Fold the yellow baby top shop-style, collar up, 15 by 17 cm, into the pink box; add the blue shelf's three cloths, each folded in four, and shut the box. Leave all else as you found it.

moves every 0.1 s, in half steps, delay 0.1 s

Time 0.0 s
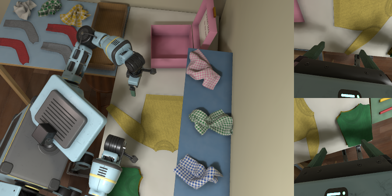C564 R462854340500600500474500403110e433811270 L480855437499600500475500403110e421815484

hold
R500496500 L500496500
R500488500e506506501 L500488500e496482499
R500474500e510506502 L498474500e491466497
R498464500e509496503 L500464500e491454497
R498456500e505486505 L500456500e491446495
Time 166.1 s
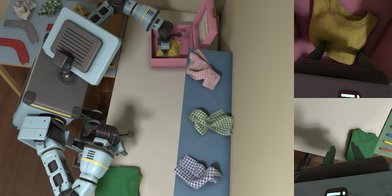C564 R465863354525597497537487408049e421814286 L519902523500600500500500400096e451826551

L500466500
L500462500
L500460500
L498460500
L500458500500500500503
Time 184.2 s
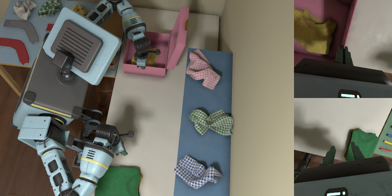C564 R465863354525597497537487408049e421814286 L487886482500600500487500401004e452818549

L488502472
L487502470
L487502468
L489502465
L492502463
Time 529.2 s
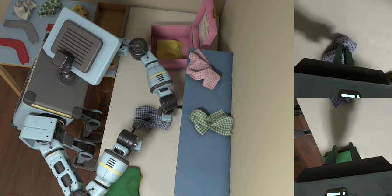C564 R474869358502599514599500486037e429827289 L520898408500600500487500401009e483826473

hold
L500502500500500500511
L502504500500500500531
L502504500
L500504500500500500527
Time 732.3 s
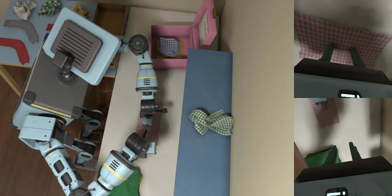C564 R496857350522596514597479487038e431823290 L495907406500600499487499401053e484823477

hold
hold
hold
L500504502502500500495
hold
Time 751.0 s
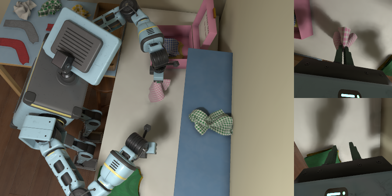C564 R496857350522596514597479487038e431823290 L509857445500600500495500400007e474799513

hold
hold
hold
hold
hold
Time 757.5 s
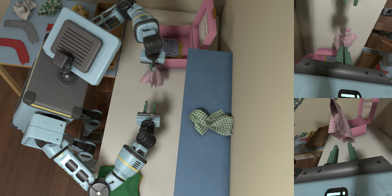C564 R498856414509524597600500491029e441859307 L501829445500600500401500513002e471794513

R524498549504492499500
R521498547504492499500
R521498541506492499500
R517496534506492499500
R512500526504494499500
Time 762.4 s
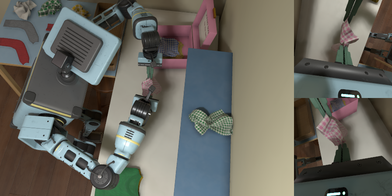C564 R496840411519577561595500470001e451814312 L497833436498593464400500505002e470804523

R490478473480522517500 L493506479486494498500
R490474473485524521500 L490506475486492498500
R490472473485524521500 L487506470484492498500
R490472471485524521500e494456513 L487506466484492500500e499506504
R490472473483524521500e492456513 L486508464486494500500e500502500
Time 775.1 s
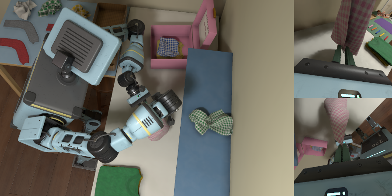C564 R501816391473590535421500439001e452787334 L498866401553550432421500438012e477840514

hold
L500500500500500500496
hold
L500500500500500500497
hold
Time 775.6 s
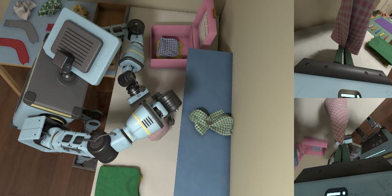C564 R501816391473590535421500439001e452787334 L498867401553550432421500438002e477840514

L500500500500500500506
hold
L500500500500500500495
hold
hold
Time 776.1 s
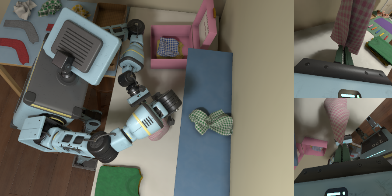C564 R501816391473590535421500439001e452787334 L498867401553550432421500438006e477840514

hold
hold
hold
hold
hold
R499500496497488496500 L503498504505504503500
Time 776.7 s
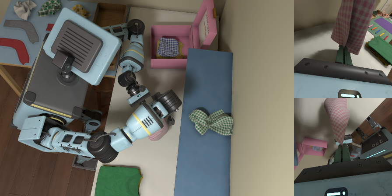C564 R501816391473590535421500439001e452787334 L498867401553550432421500438002e477840514

R499498494497476492500 L503494510509510505500
R499496494495472491500 L504490514511512506500
R499496492495472491500 L502488516513512506500
R499496492495472491500 L505488519513512506500
R500496490497472490500 L505486519511514506500e493452517
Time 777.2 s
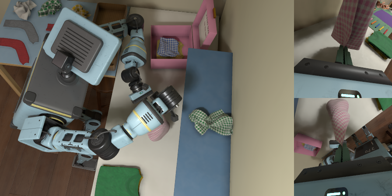C564 R501816389473593524438502422001e453787337 L499864404544560433415502447002e477831518

R501494492497470492500 L505484521511514506500
R500494490495470493500 L507482521513512506500
R500496490495470491500e498490510 L507484521513512506500
R500494490497472490500e495488507 L508482523511514506500
R498494490495472493500e497492507 L508482523511514504500
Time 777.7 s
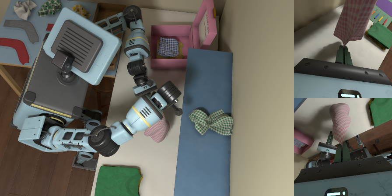C564 R501814387475596514461503408001e453785340 L501859410532569434409501458002e474820522

R501496492495470493500e497494507 L508482523513512504500
R503496491497470490500 L508482523513512506500
R500498490497472490500 L507482521511512506500
R500498490495472491500 L509482519511512506500
R501498492495470493500 L509484517513512506500
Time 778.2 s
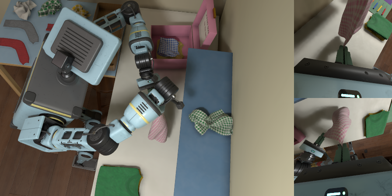C564 R501813384481598503488501401001e452783340 L503854416521577439405501468002e473815524

R503500491499470492500 L509484517514512502500
R503504491500468490500 L509482519516510500500
R503506491502466490500 L509480517516510498500
R503506493502466490500 L509480517516510498500
R507510493502468490500e493500481 L511478517516510498500
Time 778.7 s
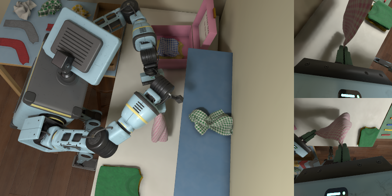C564 R502814382489599499518501402001e451784337 L505849421515584449402504478002e473811522

R507512493502468490500 L513478516516508498500
R505512493502468490500 L513478516516508498500
R505514493502466490500 L513478516517510495500
R507516493502466490500 L513480516517510495500
R507516493502468490500 L513480516516508498500
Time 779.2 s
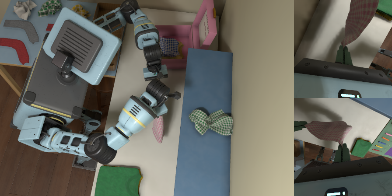C564 R504818380500600499547500412001e450786331 L509843425514591461401510488002e474806518

R507516495502468490500 L512482514516508498500e500476484
R509518495502466490500 L514482514516510498500e499474482
R509518495502466490500 L514486514516510498500
R507518495502468490500 L514490512516508498500
R507518495502468490500e495510479 L514494512518508497500
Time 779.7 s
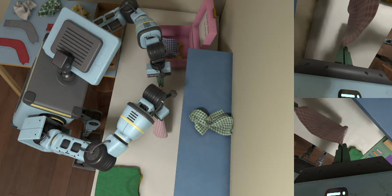C564 R506822379508600502569496428001e450789326 L512840429512595472401512497002e474801514

R510518497500468490500 L514494510516508496500
R512518496498472490500 L518496509511506492500
R514520496496476488500 L521498507507506491500
R519522493492478487500 L523502507506504489500
R521524495492478487500 L525502506506502489500
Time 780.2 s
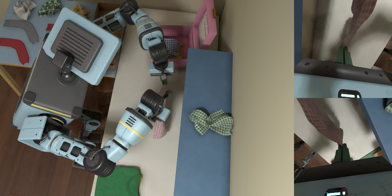C564 R509827378517598504585487449001e449792321 L517839431517597481402518505002e475799510

R523526494492480489500 L525500504504502487500
R525528494494480487500 L527498504504504487500
R527526494494478487500 L527498504504504489500
R525524494492478487500 L525500502504504489500
R523524494492480487500 L522500501504502487500
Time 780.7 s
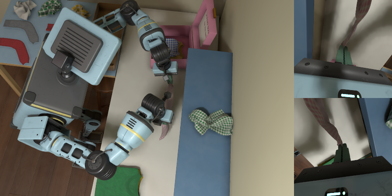C564 R516835376529596502591473470001e450797319 L524839432527595485405529509002e475798508

R521520495492480487500e499508492 L521500503504502487500
R517516495494478489500e499504494 L517498504504504489500
R514512498494480489500 L512500502504504489500
R508506499497488492500 L508500501
hold
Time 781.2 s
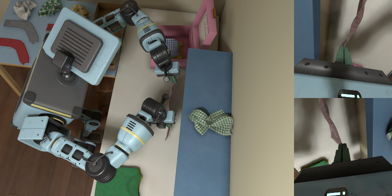C564 R520839375537593502592463487001e450799317 L528839433535593488408537512002e475798508

hold
hold
hold
hold
hold
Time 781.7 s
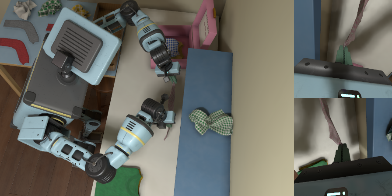C564 R520839375538593502592463487001e450799316 L528839433536593488408537512002e475798508

hold
hold
hold
hold
hold
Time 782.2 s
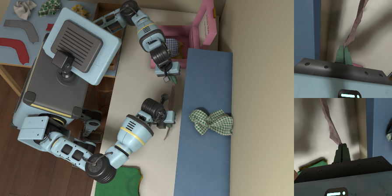C564 R520839375538593502592463487001e450799316 L528839433536593488408537512002e475798508

hold
hold
hold
hold
hold
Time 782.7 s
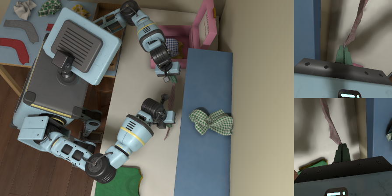C564 R520839375538593502592463487001e450799316 L528839433536593488408537512002e475798508

hold
hold
hold
R441528509498500502500 L440528507500500502500e488498530
R381556516499500504500 L379558517501500504500e480502556
R349582517501500508500 L348584523503500508500e483516559
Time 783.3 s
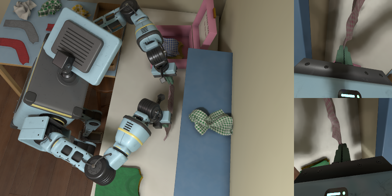C564 R512843376537593502592464487001e449799315 L520843434535593488408536512002e474798510

R339618519502500514500 L340618525502500514500e493536546
R337652517503500518500 L340654525502500516500e503552532
R351658517503498518500 L352660523503500518500e512560514
R367648514503498520500 L367648516503502520500e521568495
R394620510503500522500 L397618512503502522500
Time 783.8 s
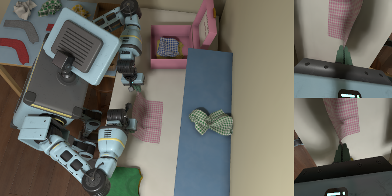C564 R468881381524597504596477487001e445814304 L476881440522597490404523513002e474812520

R424588508503500520500 L424588508501500520500
R450562506502500516500 L450562506500500516500
R466542505502500512500 L466544505502500512500
R482524503 L482522503
R494508501 L494508501
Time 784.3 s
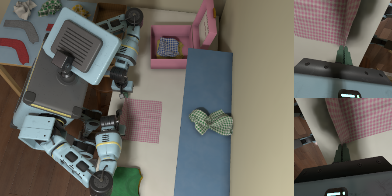C564 R455897383511599506599490486001e447825305 L462897441509599492401510513002e477822518

hold
hold
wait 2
R506494499 L506494499
R510488500500498500500 L508488499
R514482500 L510484500e497484505
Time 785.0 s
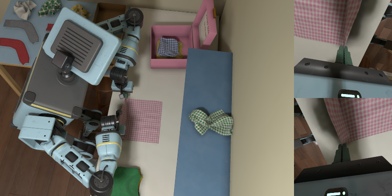C564 R456896383511599506599489487001e447824305 L463896441510599492401511513002e477822518

R516480498 L512482500500498500500e497482505
R518480497 L514480500e497482505
R518480499500498500500 L516480500
R520478499 L518480499
R524482498 L520482499500498500500
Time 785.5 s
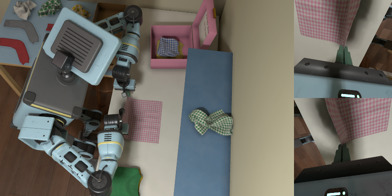C564 R461890383512599506599489488001e447820304 L468890441510599492401511512002e476817519

R528486498501498504500e501484504 L522486499500498502500
R530486497 L526488498501500504500
R534486497501498504500 L532488497501500506500e498490500
R538486496501500504500 L538486496501498504500
R540490498501500506500 L540490496501498504500
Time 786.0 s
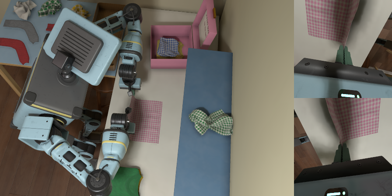C564 R469886382508599506599492489001e447817305 L475886441507599492401508511002e475815520

R542494498499498506500 L540494496501498506500
R542494498499498504500 L542492496501500506500
R540496496501498504500 L542496498501500504500
R540500496501500506500 L540500496501500504500
R540506498501500506500 L538504496501500506500
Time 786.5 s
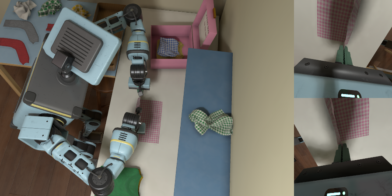C564 R480885381503600507599498490001e449818308 L486885440502600493401503510002e476816519

R540512498501500506500 L540510496501500508500
R540516496501500506500 L540516498501500508500
R538520496501500506500 L538520498501500506500e508510485
R536520498501500508500 L538520496501500506500e508510485
R534522499501500508500 L536520497499500506500e507510483
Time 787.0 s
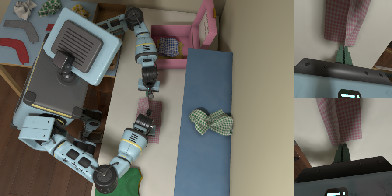C564 R491890380497600507599504490001e453822312 L497890439495600494401496510002e478820515

R532522497501500506500 L532522497499500506500e507514483
R530526497501500504500 L530528497501500506500
R526532498501500504500 L526532498
R526530498500500502500 L526530498500500502500
R524532498500500502500 L524532498500500502500
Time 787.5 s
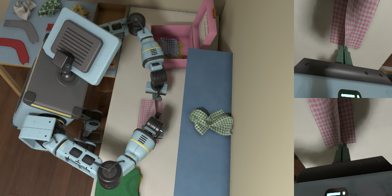C564 R499897379492599508599509490001e456827317 L505897438491599494401492510002e480824510

R520528499500500502500 L520530497501500504500
R514522498501500504500 L514524498
R506512499 L508512499
R502504500
hold
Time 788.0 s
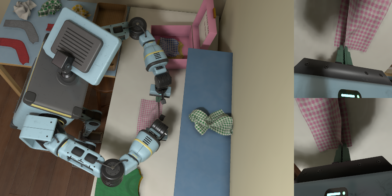C564 R502902379490599508599511490001e457830319 L508902438489599494401490510002e481828508

hold
R500504500497500496500 L500504502502500498500
R502508500495500493500e503490504 L502508502503500493500
R502510498493500491500 L502512500505500491500
R502510500493500491500 L502512500506500489500
R500510500493500493500 L502510500506500489500
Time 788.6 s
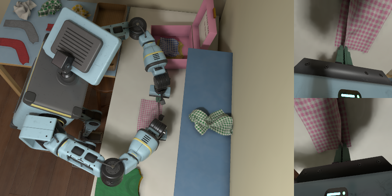C564 R502903379495600505599506490001e457829320 L508904438493600496401494510002e481828507

R500508500493500493510 L502506500505500491510
R502504500495500495507 L502504500501500496507
R502502500498500498510 L502502502500500498508
R506500499 L504502501
R506500499500500500507 L506500499500500500507
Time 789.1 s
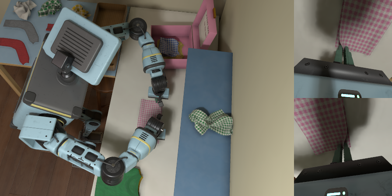C564 R503905379500600500599500490012e458828320 L509906438500600500400500510013e481827506

R506500499 L508500499
R508500499500500500507 L508500499500500500507
R510500498 L508500499
R510502498500500500506 L508500499500500500506
R508502499 L508500499
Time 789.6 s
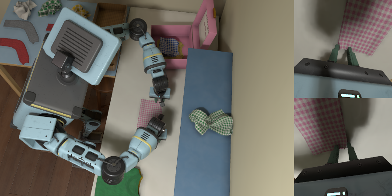C564 R505905378500600500599500490026e458829321 L511906438500600500400500510027e481828506

R508500501 L508500499e503494491
R508500501 L508502499
R508502499 L508500499
R510502498 L510500498
R512500498 L514500498
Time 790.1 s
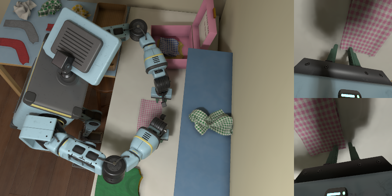C564 R507905378500600500599500490032e459829323 L513906438500600500400500510033e482827504

R516500498 L516500500
R516500498 L516500500
R514500500 L514500498
R510498498 L510498498500500500503
R506492499 L506488499
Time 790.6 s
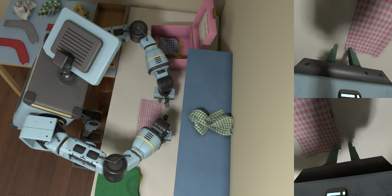C564 R511905378500600500599500490032e460830325 L517906437500600500400500510035e482828502

R502482500 L502476500
R500470500 L500462500
R500460498e497474494 L500456500502500500504
R499456496e497472494 L500460500
R499458496500500500503e495474493 L498468498500498500500
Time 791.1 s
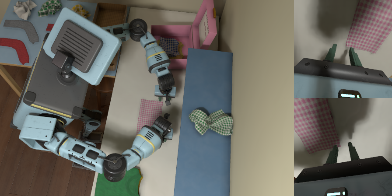C564 R512898378500600500599500490032e459825324 L518897437500600500400500510040e482823503

R497462496502500498500 L498482498498486500500
R497462494503500495500 L497492494500472500503
R494462487505500495500 L493498491500466500500
R491460481505500495500 L490498487500466500500e502492490
R489460479503500493500 L488500486500466500500e501490492
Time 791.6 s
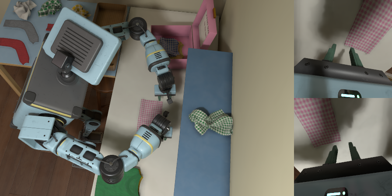C564 R511887375503600503599497490035e456820318 L516894436500600500401500490043e482821502

R486460476503500493500 L485498482500466500500
R484458472503500493500 L483498480500466500500
R481460469503500495500 L480500477500464500504
R481458467505500495500 L480500475498466500500
R480460465505500495503e464480461 L478500473498466500500
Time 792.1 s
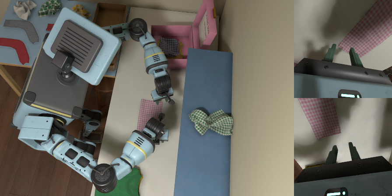C564 R506876368509599506599491489035e448816307 L512893430500600500409500458047e482821499

R478462465503502493500 L478500473500466500500
R478460465503502493500 L475500471500466500503
R480464465503500495500 L475500471500466500500e503492477
R481466467503500495500 L477498471500464498500
R481468469503500493500 L477498471500464498500
